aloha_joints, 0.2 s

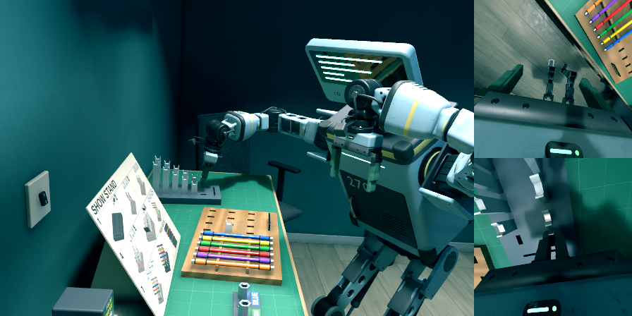R joints 129 96 -102 109 -101 77 -139, 417 -564 56, 20 -10 -98, -44 -90 1, 9. L joints 153 42 -88 114 122 -101 76, 398 169 289, 0 0 -100, 0 -100 0, 110. Torso joints 352. Base. Camera 1175 856 601, -52 -81 -27, -85 52 6
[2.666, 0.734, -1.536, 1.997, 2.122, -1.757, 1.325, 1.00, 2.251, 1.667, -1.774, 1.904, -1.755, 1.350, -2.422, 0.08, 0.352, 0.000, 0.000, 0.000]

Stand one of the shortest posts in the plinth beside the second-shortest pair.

[2.665, 0.734, -1.536, 1.997, 2.122, -1.757, 1.325, 1.00, 2.240, 1.667, -1.782, 1.903, -1.762, 1.331, -2.418, 0.00, 0.352, 0.000, 0.000, 0.000]
